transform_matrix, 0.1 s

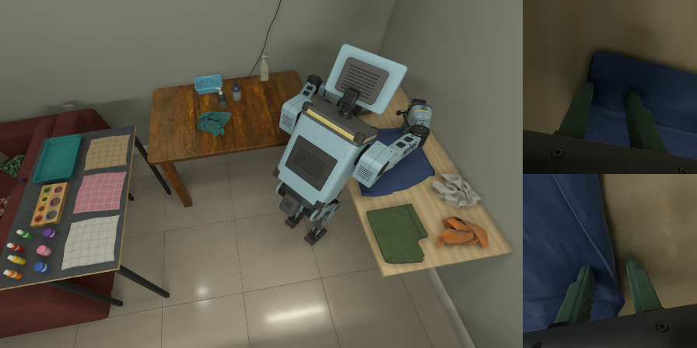R 678 -188 814, 0 -1 -100, 69 73 -1, 33. L 386 68 817, 1 0 -100, 71 -70 1, 34. Base. Camera -850 -430 2207, 37 41 -83, 70 -71 -4
right matrix: -0.725 0.688 -0.001 0.678 0.688 0.725 -0.007 -0.188 -0.004 -0.006 -1.000 0.814; gripper: 0.033
left matrix: 0.701 0.713 0.008 0.386 0.713 -0.701 -0.002 0.068 0.004 0.007 -1.000 0.817; gripper: 0.034
base: 0.000 0.000 0.000

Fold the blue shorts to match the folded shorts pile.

right matrix: -0.726 0.688 -0.001 0.679 0.688 0.726 0.003 -0.188 0.003 0.002 -1.000 0.811; gripper: 0.027
left matrix: 0.700 0.714 0.008 0.385 0.714 -0.700 -0.002 0.069 0.004 0.007 -1.000 0.815; gripper: 0.027
